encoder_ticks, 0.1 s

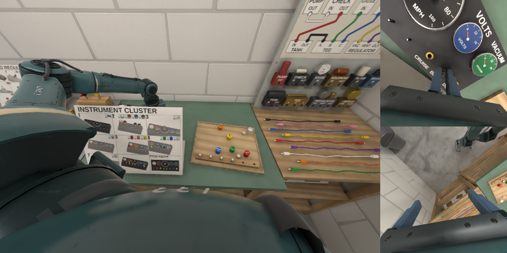R joints 17 120 0 99 122 -102 8, 310 -477 445, 0 0 -100, 0 100 0, 110. L joints 88 69 -115 84 92 -63 -107, 441 458 70, 0 0 -100, 85 -53 0, 11. Torso joints 498. Base. Head 31 47. Camera 94 38 576, 59 35 -73, 52 -86 0
2243,3418,2045,3172,3439,884,2135,110,3047,2830,742,3007,3095,1328,836,11,498,0,0,2048,2401,2583

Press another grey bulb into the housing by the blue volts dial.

2224,3425,2060,3167,3445,886,2137,110,3022,2813,736,2982,3104,1353,825,0,496,0,0,2048,2400,2583
